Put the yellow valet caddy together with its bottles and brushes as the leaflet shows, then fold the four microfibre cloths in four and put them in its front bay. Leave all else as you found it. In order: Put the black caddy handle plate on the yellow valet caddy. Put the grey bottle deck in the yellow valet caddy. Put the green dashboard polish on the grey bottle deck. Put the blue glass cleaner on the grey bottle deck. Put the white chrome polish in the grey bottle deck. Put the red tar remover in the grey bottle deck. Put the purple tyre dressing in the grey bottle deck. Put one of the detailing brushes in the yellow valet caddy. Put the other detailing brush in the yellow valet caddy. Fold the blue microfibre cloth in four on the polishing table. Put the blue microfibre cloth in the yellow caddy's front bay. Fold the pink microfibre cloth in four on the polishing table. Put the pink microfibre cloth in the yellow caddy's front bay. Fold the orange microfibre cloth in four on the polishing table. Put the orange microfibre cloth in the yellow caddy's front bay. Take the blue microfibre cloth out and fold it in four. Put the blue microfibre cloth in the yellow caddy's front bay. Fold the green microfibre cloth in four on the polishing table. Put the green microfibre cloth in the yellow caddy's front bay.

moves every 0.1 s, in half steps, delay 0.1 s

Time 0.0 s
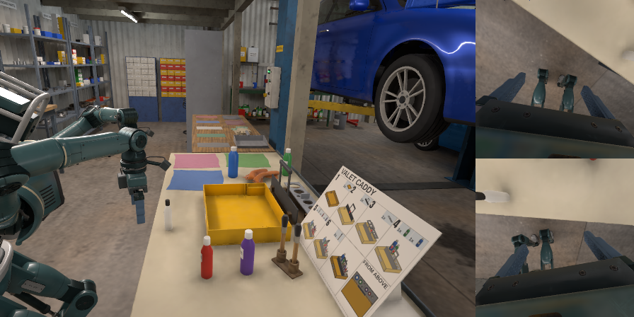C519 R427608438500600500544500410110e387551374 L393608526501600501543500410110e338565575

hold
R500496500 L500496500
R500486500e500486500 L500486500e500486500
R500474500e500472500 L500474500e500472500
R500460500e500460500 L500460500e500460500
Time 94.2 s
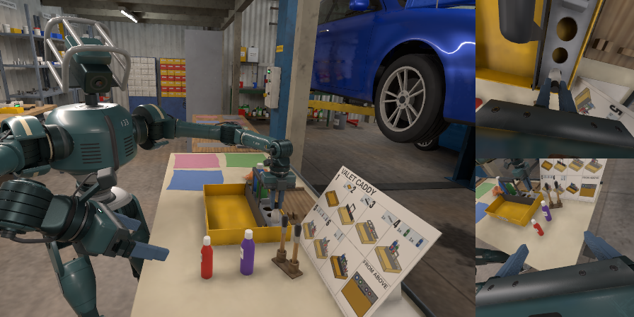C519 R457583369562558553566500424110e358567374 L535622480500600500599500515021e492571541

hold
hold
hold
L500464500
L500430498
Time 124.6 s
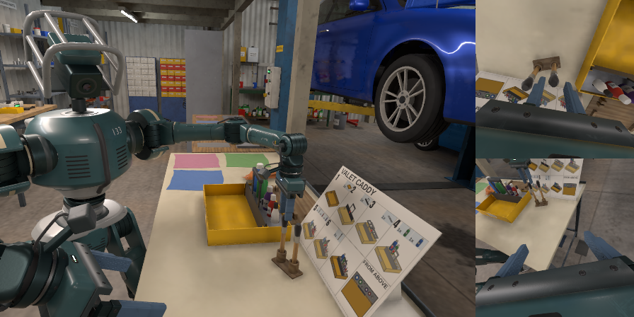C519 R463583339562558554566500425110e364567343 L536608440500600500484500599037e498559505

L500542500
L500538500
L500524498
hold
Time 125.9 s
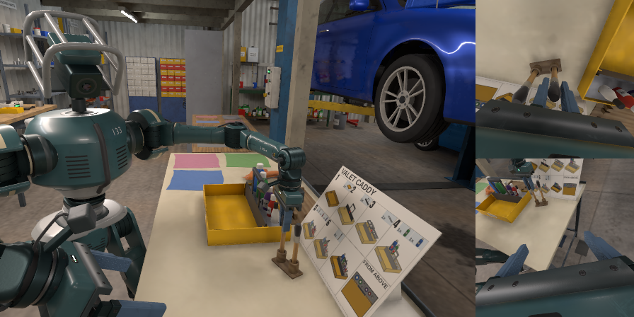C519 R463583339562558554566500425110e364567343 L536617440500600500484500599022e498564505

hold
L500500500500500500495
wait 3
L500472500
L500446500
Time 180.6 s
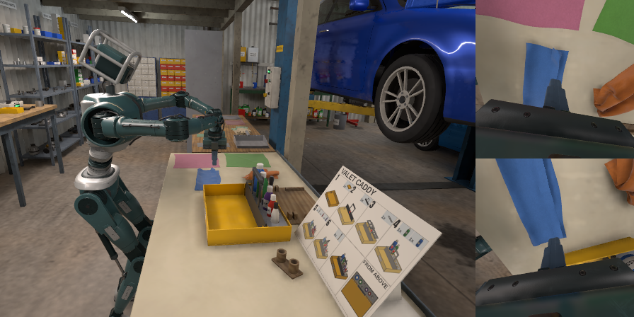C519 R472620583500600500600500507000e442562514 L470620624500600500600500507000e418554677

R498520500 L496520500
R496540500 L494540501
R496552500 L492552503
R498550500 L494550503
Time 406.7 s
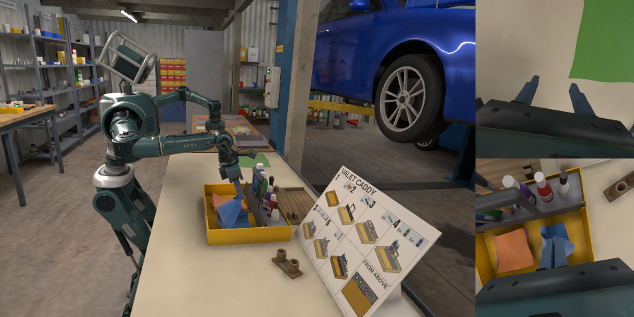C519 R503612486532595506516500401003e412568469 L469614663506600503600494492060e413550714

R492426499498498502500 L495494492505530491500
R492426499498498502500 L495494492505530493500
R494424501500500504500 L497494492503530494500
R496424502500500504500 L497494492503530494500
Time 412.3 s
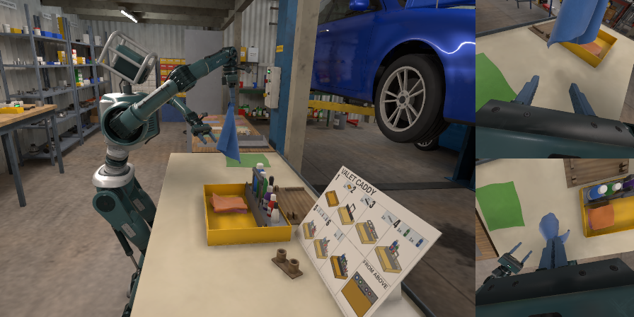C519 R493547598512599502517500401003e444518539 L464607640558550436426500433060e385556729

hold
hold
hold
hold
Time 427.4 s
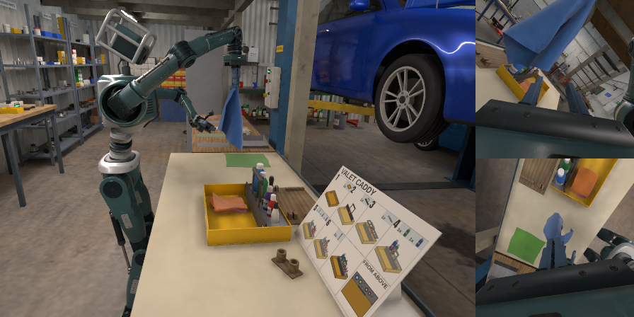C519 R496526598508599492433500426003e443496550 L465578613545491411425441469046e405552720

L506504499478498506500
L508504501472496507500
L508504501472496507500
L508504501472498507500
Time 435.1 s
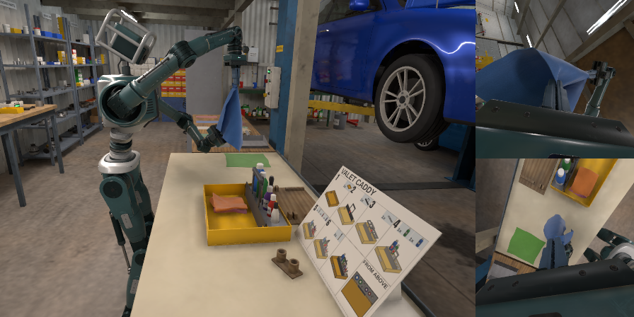C519 R496526598508599492433500426003e443495550 L491573605564433462443425533002e418589688

R485504495500492500500 L485498511509510513500e472500539
R484504496500488500500 L479496514511512515500
R484504496500488500500 L481494516511512515500
R487504495500488500500 L483494516513512513500
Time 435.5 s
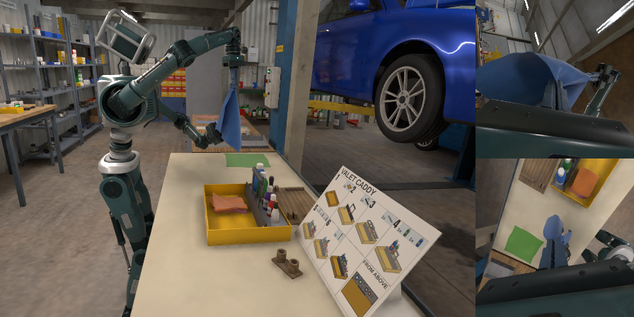C519 R494526597509599492437500422003e443495546 L488573607567441455451419532002e413591694

R489504495500490500500 L487496515515510513500
R492506497500490500500 L490496517517510512500
R492508497500488500500 L492494517517510510500
R496508496500488500500 L492494519519508510500
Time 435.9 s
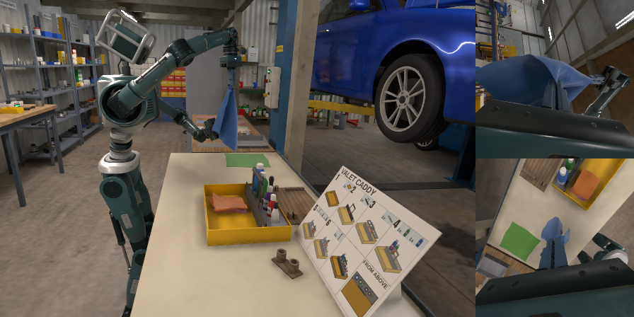C519 R491527596510599493443500418003e443494542 L486572611568453444461412526002e409584704

R498508496500490502500 L494496519519506510500
R498510496500490502500 L496496520519506508500
R500510496500488500500 L498496520519506508500
R502510496500488498500 L500496518521506508500
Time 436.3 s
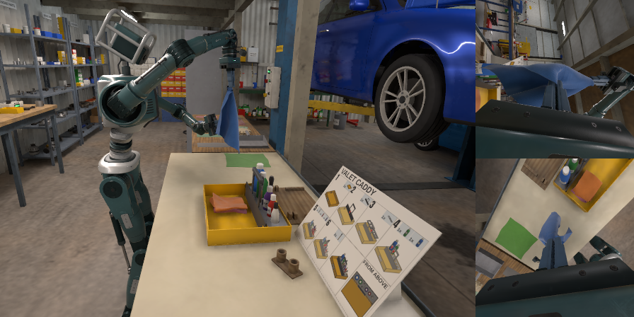C519 R490529595510599494450500413003e443495540 L484571615568466435468407516002e406577712

R504512496500488500500 L500494518521506506500
R504514496500488500500 L502496520519504506500
R506514495500488500500 L504496522519504508500
R508514495500490500500 L506496520521504508500
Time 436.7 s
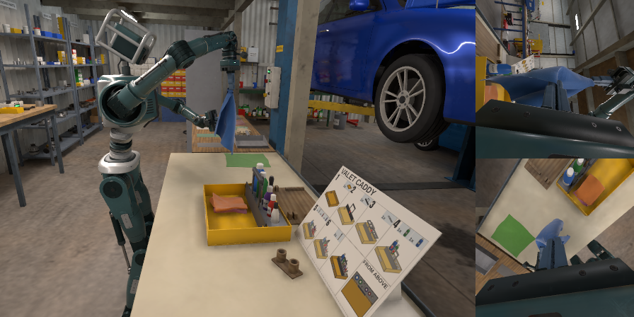C519 R491532594511599495458500409003e444496537 L484570619567479429473404503002e403570717

R508516497500490500500 L506496520521504506500
R510520497500488500500 L508496521521502506500
R510520497500488500500e503504494 L510496521521502506500
R512520497500488500500 L510496519519502508500
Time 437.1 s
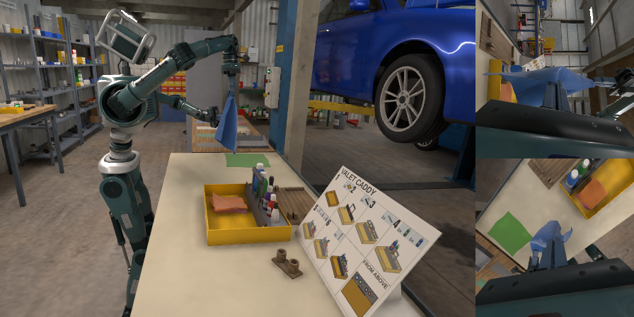C519 R493535594511599496465500406003e445498536 L486569623566493425478403489002e401564720

R512520497500490500500 L512498519519502508500
R512522497500490500500 L512498519519502508500e494494505
R514524497500488500500 L514498519519502508500e494506503
R514524499500488500500 L514500521517502510500e500500500
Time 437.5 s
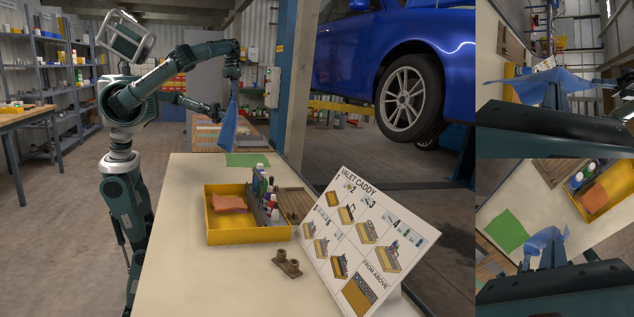C519 R495539593511599497473500404003e446499534 L488568627565507424483404476002e400559722

R516524498500488500500 L514498519517504510500e504494500
R516524498500488500500 L516498517517502508500
R516526498500488500500 L517498514517502508500
R516526498500490500500 L518500516517502510500
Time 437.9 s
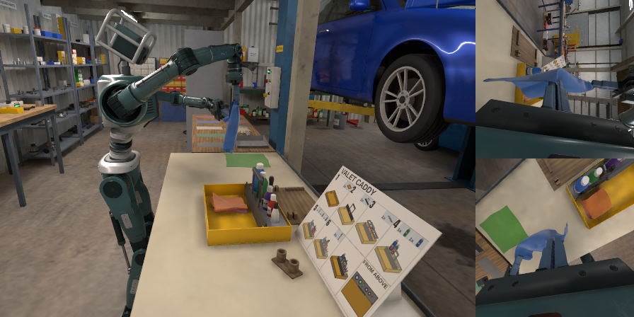C519 R498544593511599498481500402003e448502534 L491568631563521425489407465002e400559722

R518526498500490498500 L518500516515502513500
R518528500500488498500 L517502514513502513500
R518530500500488500500 L517500512513502513500
R518528498500488500500 L519500510513502515500
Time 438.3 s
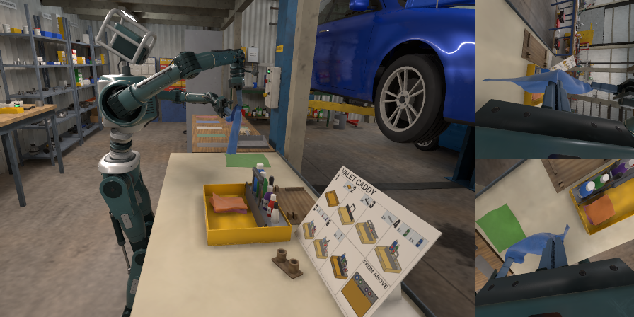C519 R502550593512599499489500401003e450506534 L495568634559534427496411455002e404555721

R518528500500488500500 L519502510513502515500
R520526498500490500500 L519502508512502517500
R520528498500490500500 L519502510512502517500
R518528498500488500500 L521504508510502517500
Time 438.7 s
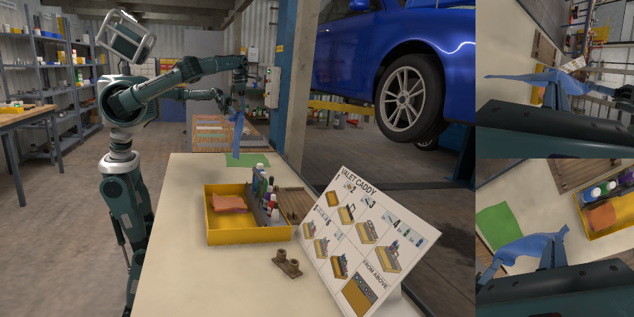C519 R506556592512599500497500400003e452510534 L499568636554547430504415447002e409552718

R518528498500488500500e504510504 L520504504510502517500
R520528496500488498500 L518504502510502519500
R520526496500488498500 L518504502508502519500
R520528494500490500500 L520506502506502520500
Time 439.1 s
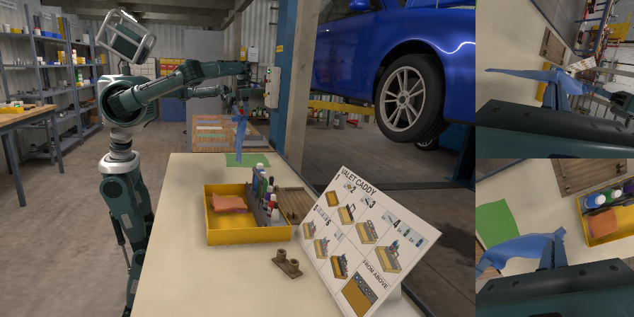C519 R509562592512599501506500400003e454512535 L503569637546558433514421441002e415549714

R520528494500490500500 L520506500506502522500
R520530494500488500500 L520506498504502524500
R517528492500488500500 L518506496504502522500
R512516495 L512506497501500514500
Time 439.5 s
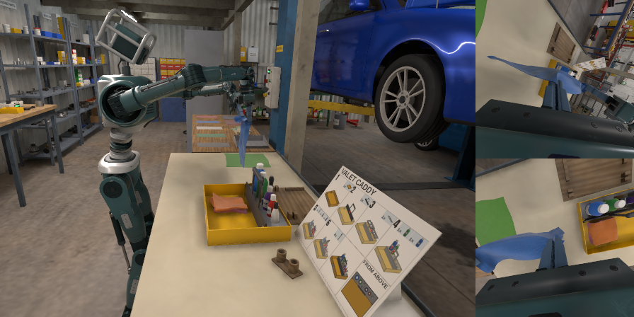C519 R513568591512599502514500401003e455516535 L507570637535567435525426437002e422546707

hold
hold
R498500500
hold
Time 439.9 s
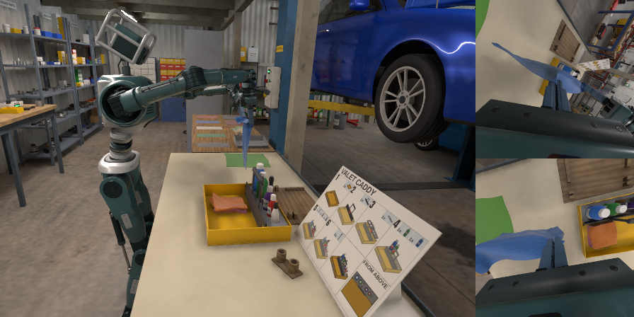C519 R515570590512599502517500401003e456518535 L508571637531570435530428437002e425546704

hold
hold
hold
hold
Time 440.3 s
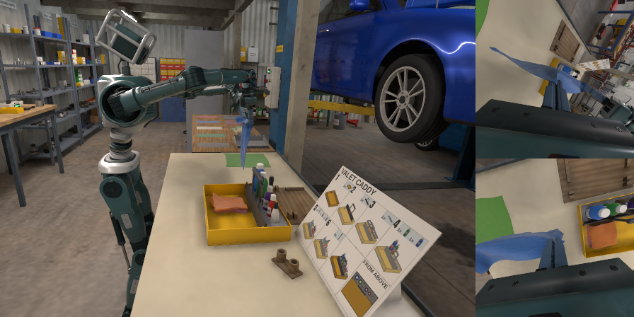C519 R515570590512599502517500401003e456518535 L508571637531570435529428437002e425546704

hold
hold
hold
hold
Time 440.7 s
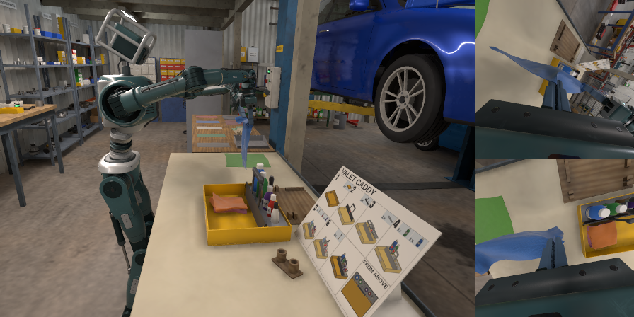C519 R515570590512599502516500401003e456518535 L508571637531570435529428437002e425546704

hold
hold
hold
hold
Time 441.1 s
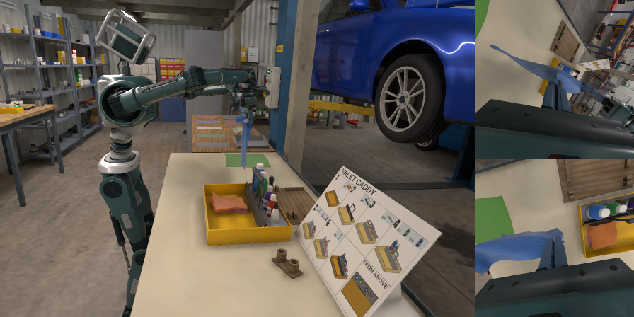C519 R515570590512599502516500401003e456518535 L508571637531570435529428437002e425546704

hold
hold
hold
hold
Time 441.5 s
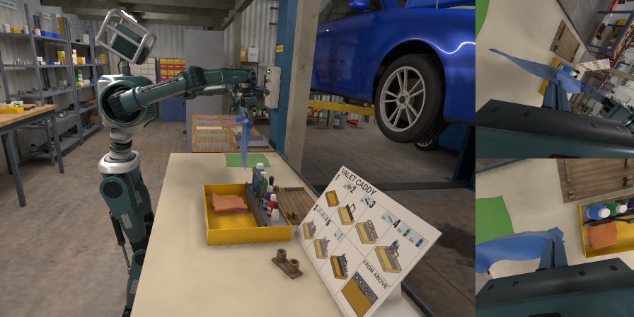C519 R515570590512599502516500401003e456518535 L508571637531570435529428437002e425546704

hold
hold
hold
hold
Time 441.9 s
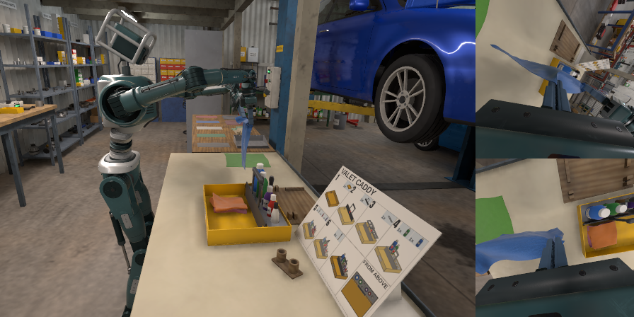C519 R515570590512599502516500401003e456518535 L508571637531570435529428437002e425546704

R508514501 L510520501
R516528500 L520540500
R522538502 L526552502
R522536502 L526550502
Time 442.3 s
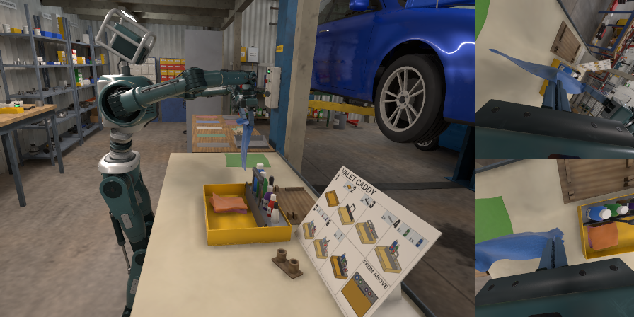C519 R516573590512599502517500401003e457520536 L510575637530570435529428437002e426548703

R520534502 L524548502500500500500
R518534500 L522546502
R508534499 L514544501
R494532499e501502494 L502542500
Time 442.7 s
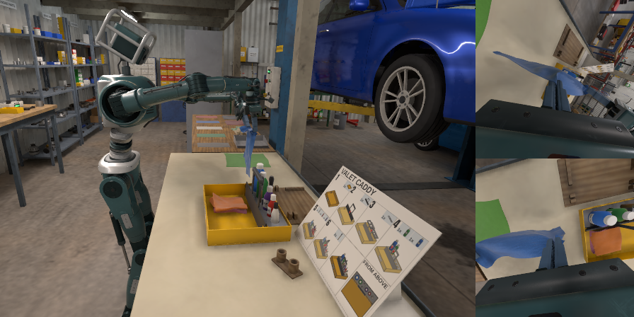C519 R521580590512599502516500401003e458525539 L515585637530570435529428437002e428552698

R486530497e501498488 L496540500
R484528496e502504484 L492538501
R473532494 L482536498
R463534493 L471534495502502502500
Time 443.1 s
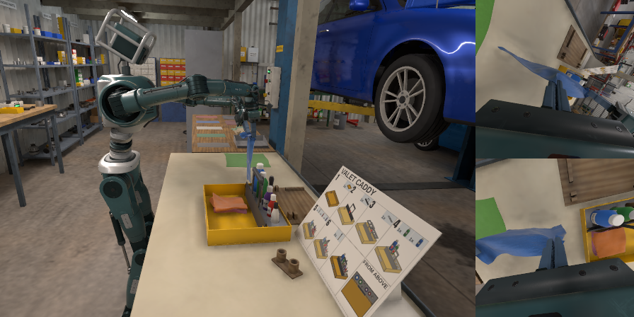C519 R519587590512599502517500401003e458526536 L515593637530570435529428437002e428556698

R455534492500500498500 L465528493
R455534490 L463526493
R459532492 L465528495500502500500
R463532493500498500500 L467528495500504502500e484504518
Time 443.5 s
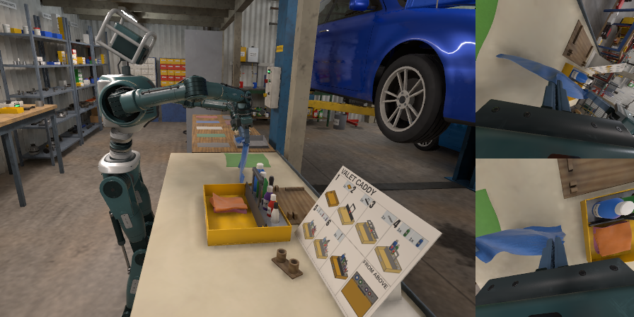C519 R510594588513599502516500401003e458526529 L509600636529570435529429436002e424559702

R467530495500498498500 L469526495502504502500
R467530493500500498500e496500482 L469524493
R467530493500500498500e494496480 L467526495502502500500
R465528495500500498500 L467526495500504502500
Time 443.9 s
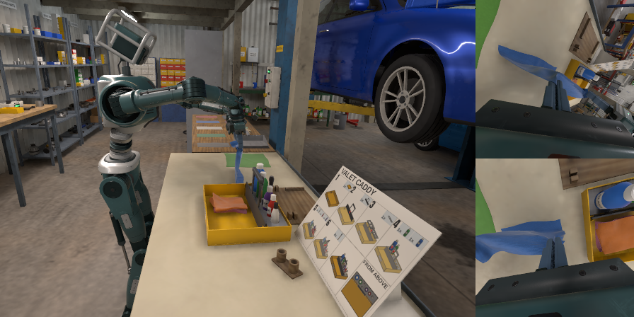C519 R503600587514599502517500401003e457527524 L502605635528571435528430435002e421560706

R465530495500500498500 L467528495502504502500
R467530493 L469528495
R467532493502500498500 L469528493502504500500
R465534493502500496500 L467528495502504502500
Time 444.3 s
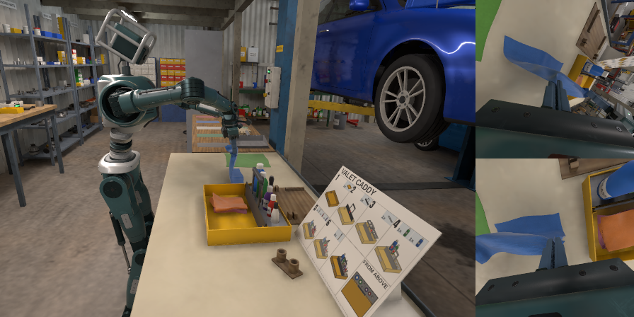C519 R496606586516599502517500401003e456527521 L495611634526572436527431433002e418562708

R463534493 L465530493502504502500
R463534493500500496500 L465528493502504502500
R465534493 L465530493502506502500
R465534493500500496500e500504496 L465530495502506502500
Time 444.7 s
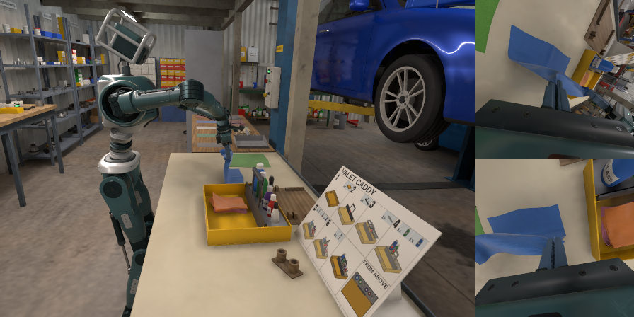C519 R488613585519598503517500401003e456529518 L488617633523573436526432432002e415564710

R465534493e500504496 L467530493502504500500
R463534493502498496500e500508496 L465528493504504500500
R463536493502500496500 L463530493504506502500
R461538494502500496500 L463532493504506502500
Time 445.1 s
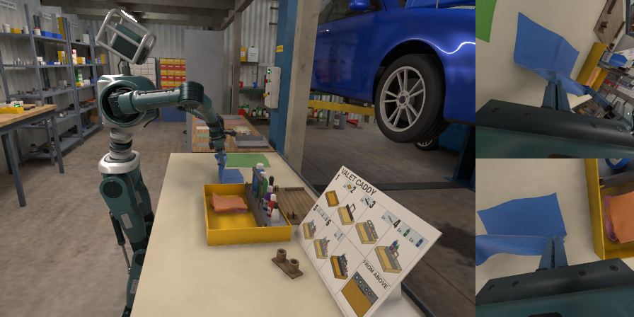C519 R481620584521598503517500401003e456531517 L481623631521574436523433429002e412566712

R461540492500500496500 L463534493502506502500
R461542492499498494500e503534494 L463534493502506502500
R461540492499500494500e501546488 L463534493504506502500
R459540492501500494500 L463532493504506500500
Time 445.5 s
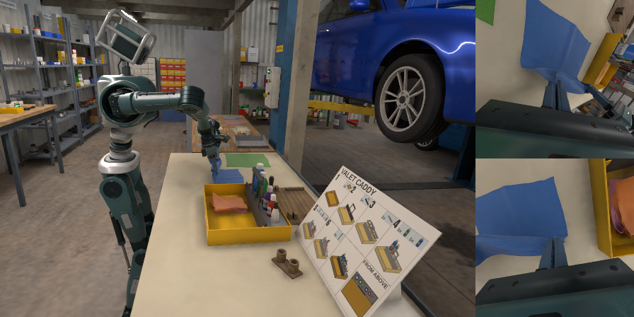C519 R473628582525597504517500401003e456536516 L474630630517576437521435427002e410568713

R461536492501500494500 L461530494504508502500
R461530494501500494500 L463522493504508502500
R461530494501500494500 L461524492504508502500
R461530494e497538492 L461522492504506502500
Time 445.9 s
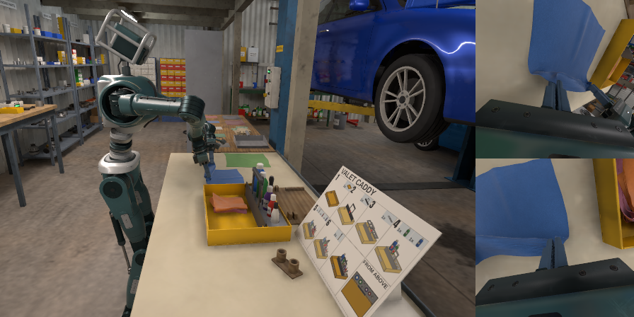C519 R465636581529595505517500401003e456543514 L466636629514578439517437424002e408570713

R461524492500498496500e493546489 L461518492504508502500e494498505
R463520493499500494500 L465516493504508500500
R480524496 L484516498
R500528500 L500520500
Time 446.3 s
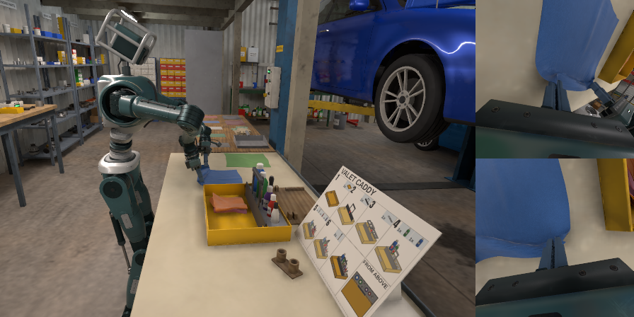C519 R457641579533594505517500401003e455552513 L458640627510579440513439422002e407570714

R508518501 L508512501
R504506500 L504504500
hold
hold
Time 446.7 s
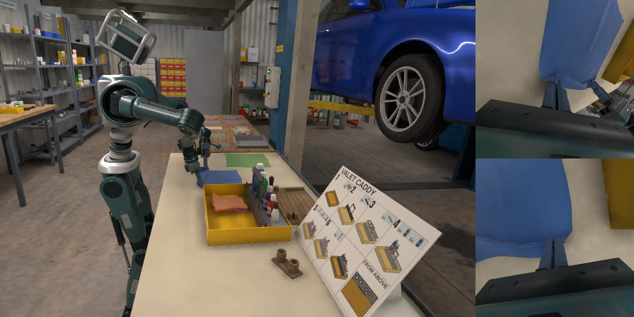C519 R457645579533594505516500401003e455555514 L458643627510580440513439421002e408572713

hold
R494502499 L494500503
R487504495 L486502503
R483506494 L482504506
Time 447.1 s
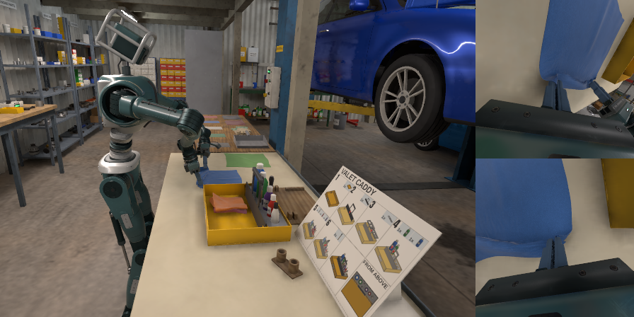C519 R456645579533594505516500401003e455555514 L457643627510580440513440421002e407572713

R483506494 L482504506
R485506495 L482504506
R485506495 L482502506
hold
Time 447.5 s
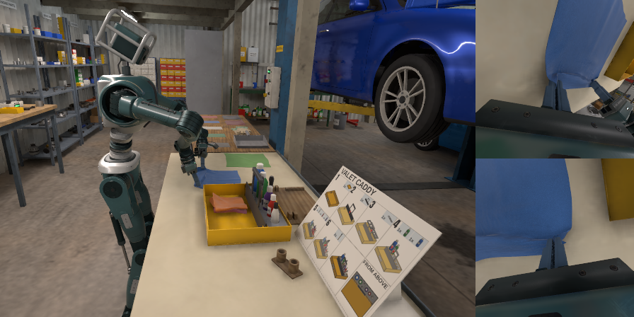C519 R453646578534594505516500401003e454556513 L454643628510580440513439422002e405571715

hold
L500502500
hold
hold
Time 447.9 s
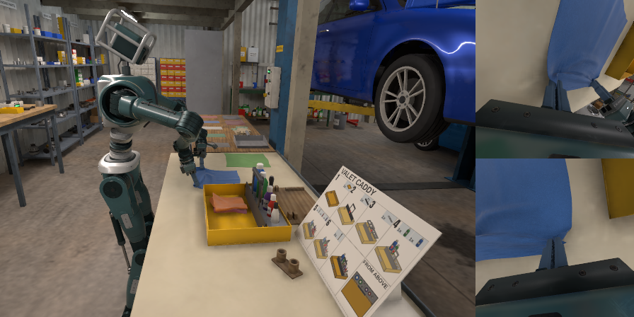C519 R452646578534594506516500401003e454557513 L453644629510580440513439422002e404571716

R498502498500500500515 L500500502500500500516
hold
hold
hold
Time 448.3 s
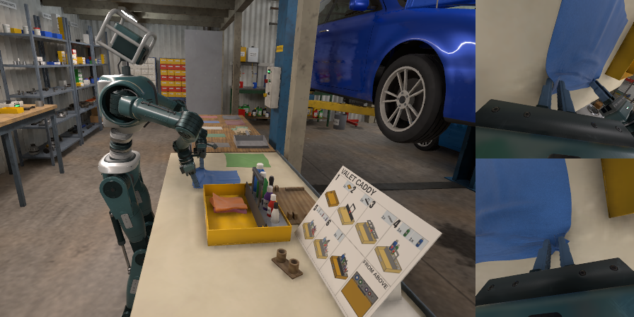C519 R452646578534594506516500401018e454557512 L453644629510580440513439422016e404571716

hold
hold
R498486500 L498494516
R494472499 L495486535
R496466500e504472496 L494476539
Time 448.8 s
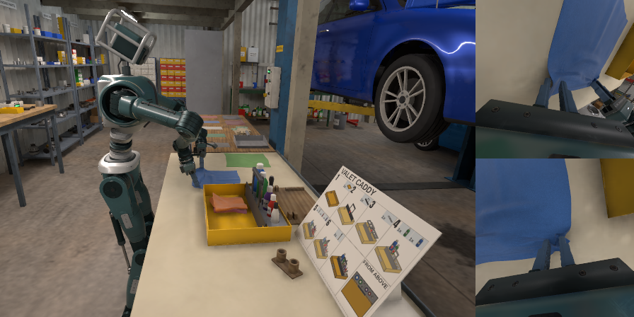C519 R452644578534594506516500401018e454557512 L452643631510580440513440421018e403571716

R502466500e502474498 L493470531
R506466501e502474496 L496466522502500500500
R508468499500500502500 L498464516508500501500
R514470499499500506500 L503468506518500500500
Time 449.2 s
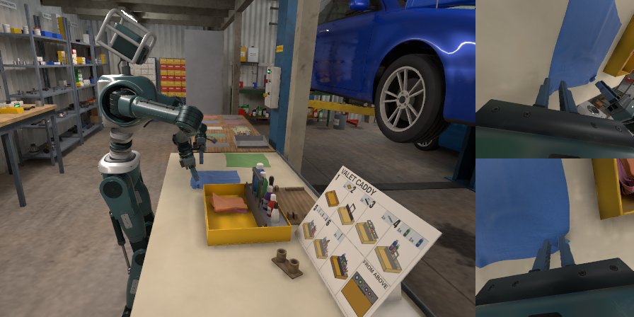C519 R452637578534594506516500401018e454552511 L451636637510580441513440421018e398567721

R518472496499500510500 L506476497528498499500
R520474496499500510500 L509478493534498499500
R520474496499500510500 L511478493536498499500
R520474496499500510500 L511478493536498499500
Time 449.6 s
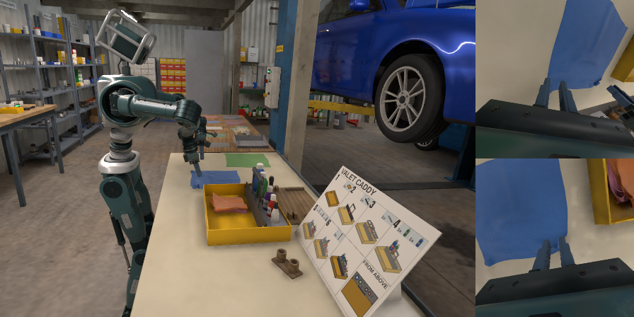C519 R455632577527596505517500401018e453546508 L453631637511590459514457411018e403562719

R520474496499500510500 L509478493536498499500e559474464
R520474496497500510500 L509476493536498499500
R522474496497500510500 L509474493536498499500
R520474496499500510500 L509476493536496499500
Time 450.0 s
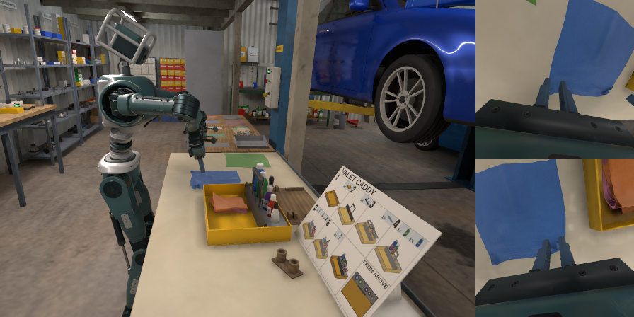C519 R460626576520598503517500401018e452541506 L455626635513598483515481403018e415557712

R518476496499500510500 L510476495534498499500
R512484497e498484498 L506484497522498498500
hold
hold
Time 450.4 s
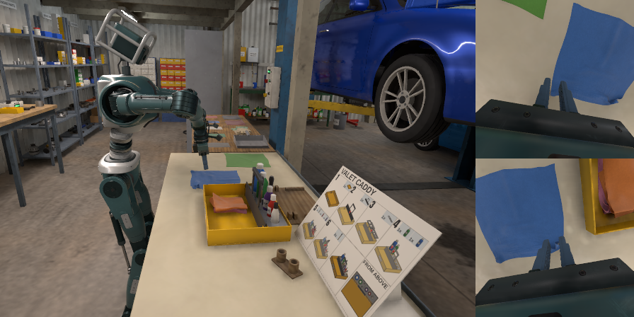C519 R463622575515599503517500401018e451537505 L456622635515599503517500401018e425553703

hold
hold
R494508497500500502482 L504504498498486502518
R485514495498500504500 L508508495496470502500
